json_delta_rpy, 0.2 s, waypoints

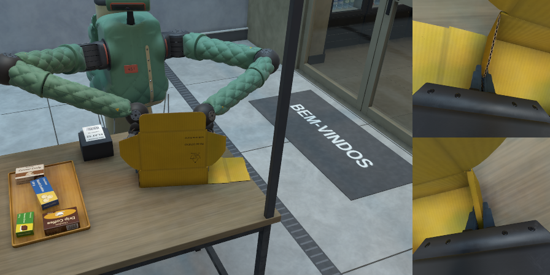R 819 -233 38, 39 -14 -91, -33 -94 0, 9. L 889 7 18, 36 -13 -92, -34 -94 0, 3. Base. Camera 2113 -612 1036, -75 38 -54, 44 90 2

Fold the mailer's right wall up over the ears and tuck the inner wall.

{"right": {"position": {"x": 0.0, "y": -0.2, "z": -10.5}, "rotation": {"roll": 0.0, "pitch": 0.1, "yaw": 0.0}, "grip": 0.05}, "left": {"position": {"x": 0.0, "y": 0.3, "z": -10.3}, "rotation": {"roll": 0.0, "pitch": 0.3, "yaw": -0.1}, "grip": 0.00}, "base": {"forward": 0.0, "left": 0.1, "turn_left": 0.0}}
